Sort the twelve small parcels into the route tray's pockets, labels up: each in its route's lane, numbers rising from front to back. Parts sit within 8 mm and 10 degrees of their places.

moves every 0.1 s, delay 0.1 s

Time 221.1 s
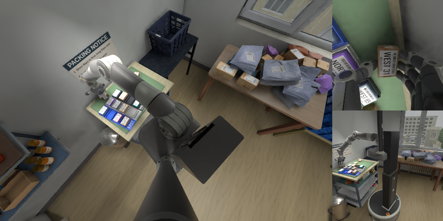C569 R352732380484598511436481575046t500464676i530534678m500533678r470533678e437605343

R504484499
R511474499500498500500
R523471497500496499500
R534474494500494499500
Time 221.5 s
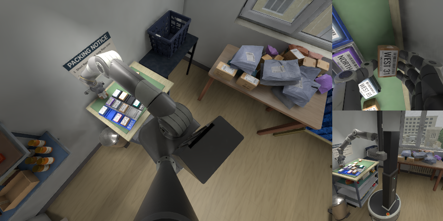C569 R355726379484598511435481574046t500464675i530534678m500533678r470533678e439598344

R543481493499493499500
R548489492499492499500
R549495493499491499500
R549498492499491498500
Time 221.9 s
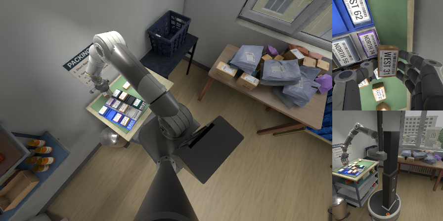C569 R372717377483598509428481566046t500464675i530534678m500533678r470533678e449579347

R548500492499492498500
R549501492499492499500
R549501492499491499500e528484511
R548502493499491499500
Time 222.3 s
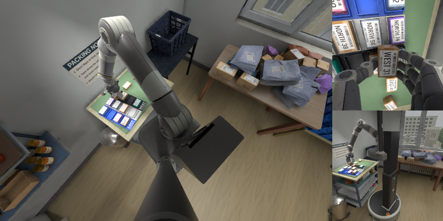C569 R394717373484598507419483556046t500464675i530534678m500533678r470533678e460568350

R545504493499492499500
R537507494499494499500
R527509496499496499500
R517508497499497499500
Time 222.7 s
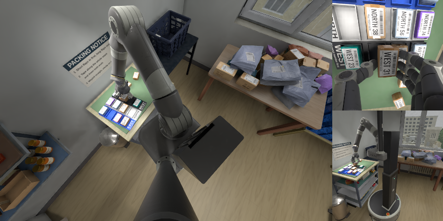C569 R413719370483599504413484546046t500464675i530534678m500533678r470533678e469564354

R506504499
hold
R500500500
hold
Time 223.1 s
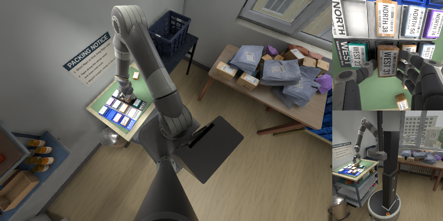C569 R417721369484599503411484544046t500464675i530534678m500533678r470533678e470564355

R501504500
R501511500500499500500
R501517500
R501518500
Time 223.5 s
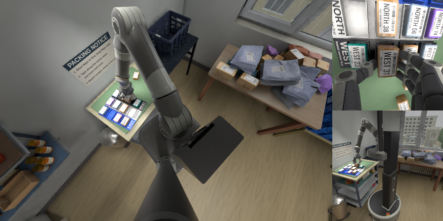C569 R418724370484599503411485543046t500464675i530534678m500533678r470533678e469566356

R500515500
R500511500
R500506500
hold
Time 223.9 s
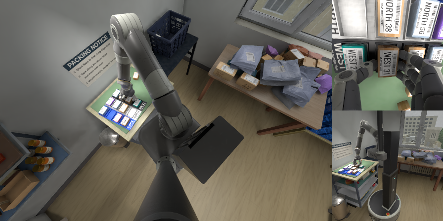C569 R418730370484599502411485543046t500464675i530534678m500533678r470533678e466571356

hold
Rt500505500m500497500r500498500
Rt500502500i500499500m500499500r500499500
Rt500499500i500501500m500501500r500501500
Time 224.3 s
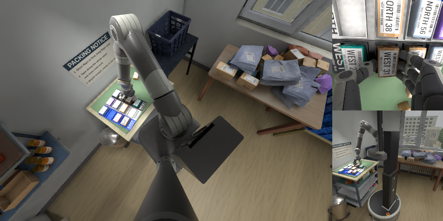C569 R418731369484599503411485543047t500463676i530534678m500533678r470533678e465571356

Rt500498500i500502500m500502500r500502500
Rt500497500i500504500m500504500r500504500
Rm500503500
Rm500503500r500503500
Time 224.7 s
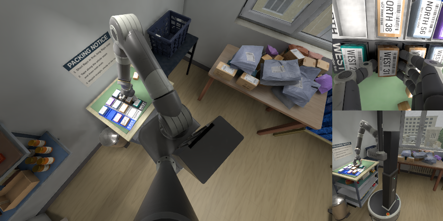C569 R418731369484599503411485543053t500461676i530538678m500537678r470537678e465571356

hold
hold
Rt500499500
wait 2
R501489503500499500500t500498500i500502500m500502500r500502500
R501477509500498499500
R502472523500497498500
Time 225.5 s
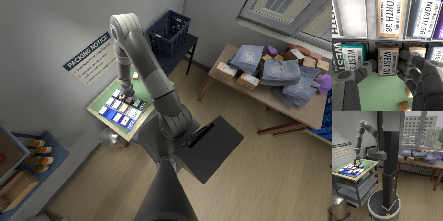C569 R418729370484599502411485543056t500460676i530538678m500539678r470538678e467570356

R503475535500496498500
R504482546500495497500
R504489551500494497500
R504495552500493497500
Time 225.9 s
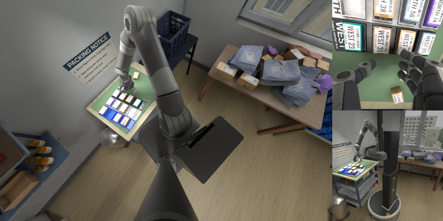C569 R419718384488599502408488537058t500458676i530540678m500540678r470540678e480568362

R504499553500493496500
R504500552500493496500
R504500552500493497500
R504502552501493497500
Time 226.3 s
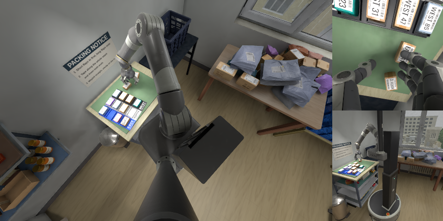C569 R421717410494600500404494526058t500458676i530540678m500540678r470540678e486582371

R504505552501493497500
R503510549500493497500
R503515544500494497500
R503519531501496498500
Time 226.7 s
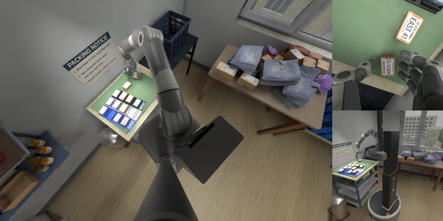C569 R423720432498600499401499515058t500458676i530540678m500540678r470540678e481601374

R501519517
R500511507
R500503503
hold
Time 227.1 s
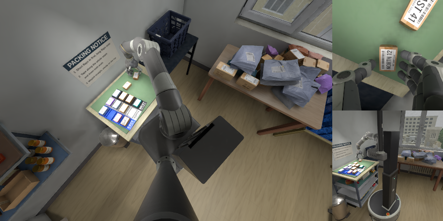C569 R424727439500600499401500513058t500458676i530540678m500540678r470540678e479609374

hold
R499509498501499499500
R498517497
R498517497
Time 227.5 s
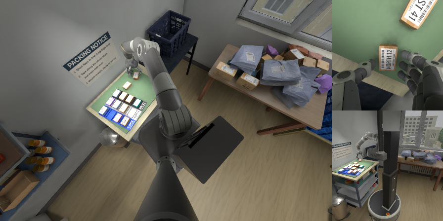C569 R423728439500600500401500512058t500458676i530540678m500540678r470540678e478609374

R500511500
R501505500
hold
hold
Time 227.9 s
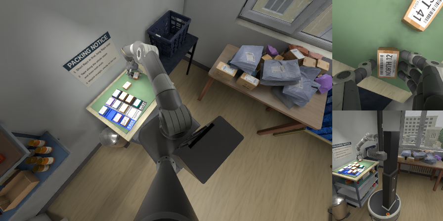C569 R423734438501600500401501512058t500458676i530540678m500540678r470540678e477613373

R500500500
Rt500504500i500496500m500496500r500496500
Rt500505500i500495500m500495500r500495500
Rt500505500m500495500r500495500
Rt500505500i500495500m500495500r500495500
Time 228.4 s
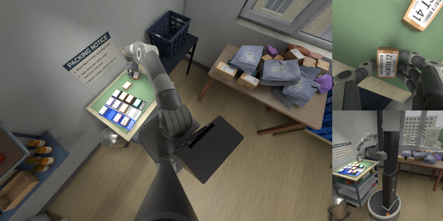C569 R423734438501600500401501512052t500461676i530536678m500536678r470536678e477613373

Rt500501500i500495500m500495500r500495500
Ri500501500m500499500r500499500
Rt500504499i500500499m500499500
Rt500508498i500499499m500498499r500498499
R500498500i500497499
R500488498500503500500i500497500m500497499r500497499e506488501
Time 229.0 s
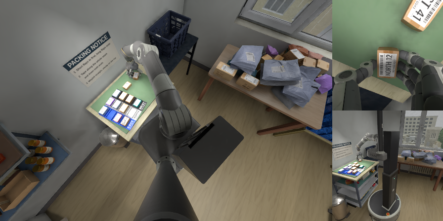C569 R423734438501600500401501512048t500463676i530535678m500534678r470534678e477613373

R500477494500507500500e509475501
R500471483500516500500m500496499
R500471472500526500500
R500476466500532501500
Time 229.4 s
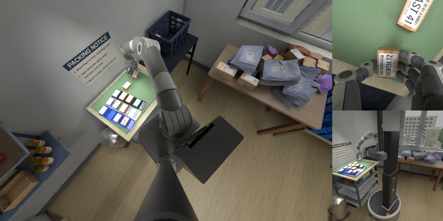C569 R423725434500600501403500525047t500464676i530535678m500534678r470534678e480603374

R501485463499535500500
R500492462499537500500
R500495463499537500500
R500497462499536500500
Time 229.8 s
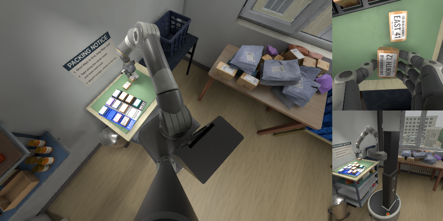C569 R423718419500600501429499570047t500464676i530535678m500534678r470534678e480584369

R500499463500536500500e490478486
R500500463500537500500
R500500463499537500500
R500499462499536500500
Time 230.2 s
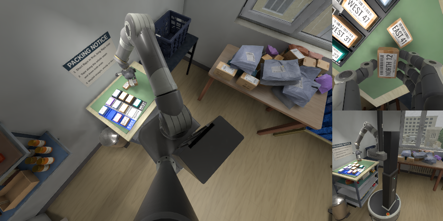C569 R423717400500600501484499599047t500464676i530535678m500534678r470534678e473571361

R500500462499536500500
R500500463499536500500
R500500463500536500500
R500499463500536500500
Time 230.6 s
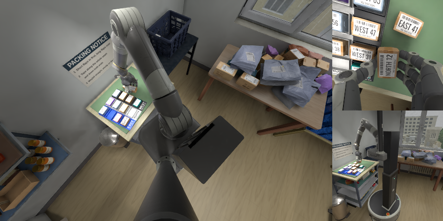C569 R424717384500600500538500592047t500464676i530535678m500534678r470534678e465563351

R500499463500536500500
R500500463499536500500
R500500463499536500500
R500500463500536500500
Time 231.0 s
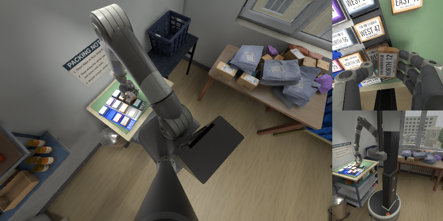C569 R424717367499600500582501558047t500464676i530535678m500534678r470534678e456558339

R500500463500536500500
R500501463500536500500e484493474
R501502463500536499500e485495475
R500503464499534499500e485497475
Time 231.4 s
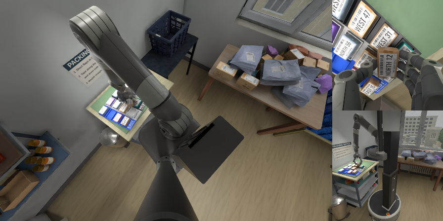C569 R424717353499600500599501512047t500464676i530535678m500534678r470534678e451556330

R500504467499532500500
R500507474500526500500
R501509482500518500500
R500506490500509500500
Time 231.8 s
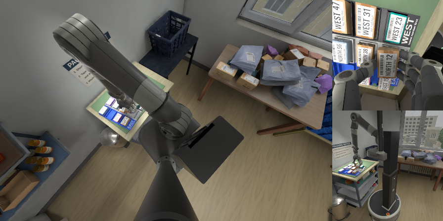C569 R424720338500600500592500462047t500464676i530535678m500534678r470534678e444556319

hold
hold
hold
R500507500
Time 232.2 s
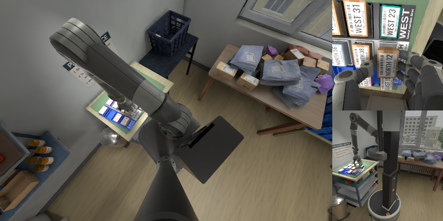C569 R424721336500600500590500457047t500464676i530535678m500534678r470534678e443556319

R500514500
R500517501
R500517501
R500515500
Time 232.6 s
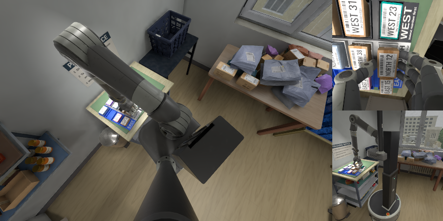C569 R424727336500600500591500458047t500464676i530535678m500534678r470534678e440562322

R500512500500500500500
R500509500
R500506500
hold
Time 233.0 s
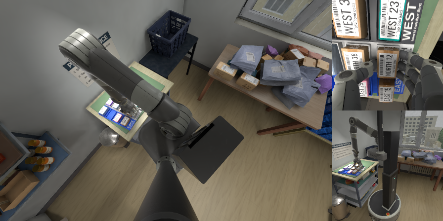C569 R424732336500600500591500458047t500464676i530535678m500534678r470534678e439566323

hold
Rt500505500m500498500
Rt500502500i500499500m500499500r500499500
Rt500499500i500501500m500501500r500501500
Rt500498500i500502500m500502500r500502500
Rt500497500i500503500m500503500r500503500
hold
Ri500502500
hold
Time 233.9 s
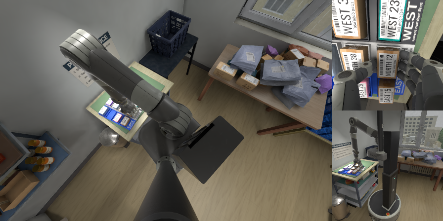C569 R424732336500600500591500458053t500461676i530537678m500537678r470537678e438566324

R500500500
hold
Rt500498500
Rt500498499
hold
R500498500t500497500i500502500m500502500r500502500
R500487502t500496500
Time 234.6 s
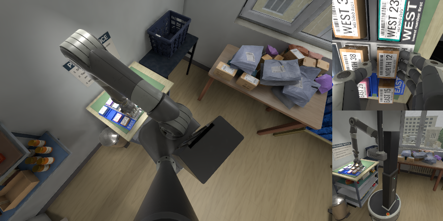C569 R424732336500600500591500458054t500460675i530538678m500538678r470537678e438566324

R498476506
R494473520500501500500t500499500m500501500r500501500
R491477537500502499500r500501500
R487486548499503499500t500501501
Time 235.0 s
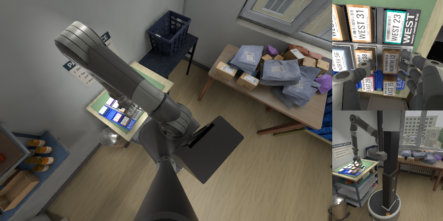C569 R421722345500600501590500456059t500457675i530540678m500539678r470539678e442559322

R485495552
R486499554500502500500
R485500554501503501500
R485500553501503501500
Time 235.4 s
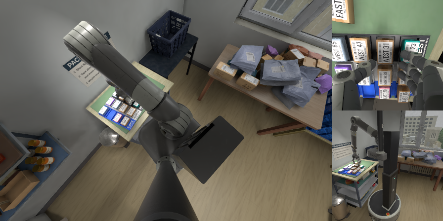C569 R416720366501600500588499453058t500458676i530540678m500539678r470540678e443563327

R486500553500503500500e501521522
R485500553500503500500e502524523
R485501553
R486504551501502501500
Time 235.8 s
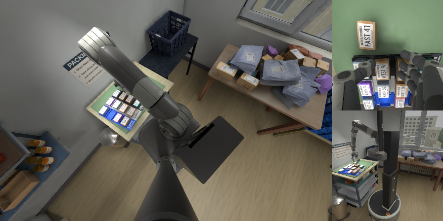C569 R408720392501600499586499450058t500458676i530540678m500539678r470540678e443576339

R487508547501503501500
R491514534
R494517520
R497511508
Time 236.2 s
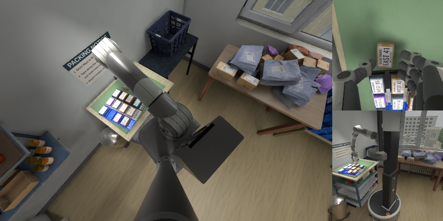C569 R404726407501600499585499447058t500458676i530540678m500539678r470540678e442590346

R499503502
hold
R501500500500501500500
hold
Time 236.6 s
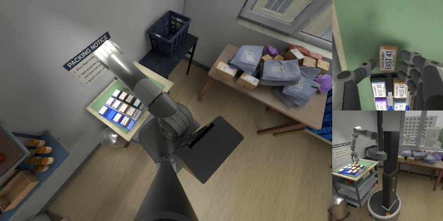C569 R403727408500600500585500447058t500458676i530540678m500539678r470540678e442591346

hold
R500506499
R500512499
R500514499
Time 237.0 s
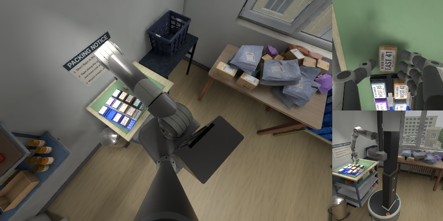C569 R403730408500600500585499447058t500458676i530540678m500539678r470540678e442594347

R499512501
R500509500
R500507500501500500500
R500503500
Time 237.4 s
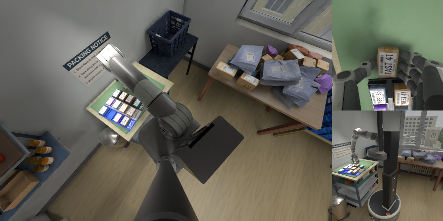C569 R403734408500600500585500447058t500458676i530540678m500539678r470540678e442597347

hold
hold
hold
Rt500505500i500495500m500495500r500495500
hold
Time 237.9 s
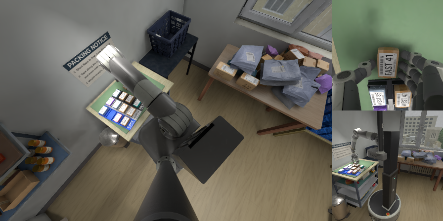C569 R403734408500600501585500447058t500458676i530540678m500539678r470540678e441597347

Rt500505500i500495500m500495500r500495500
Rt500506500i500495500m500495500r500495500
Rt500501500i500495500m500495500r500495500
Rt500502499i500499500m500499500r500499500
Rt500505498m500499499
